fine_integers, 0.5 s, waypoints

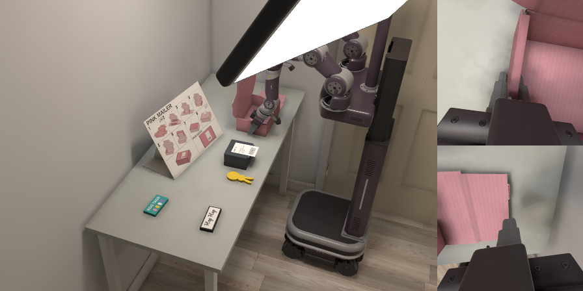R 462 -250 79, 2 -10 -99, 17 -98 10, 0. L 459 146 21, 43 -3 -90, 0 -100 3, 14. Base. Camera -172 2062 1461, 31 -73 -61, -92 -39 0
46195,-24964,7902,30291,2612,102,0,45861,14606,2080,30397,25,6827,1394,0,0,0

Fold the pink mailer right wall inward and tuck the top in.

46192,-26776,2001,30181,-1246,48,0,45894,14732,1492,30314,-75,7136,1195,-3,0,2
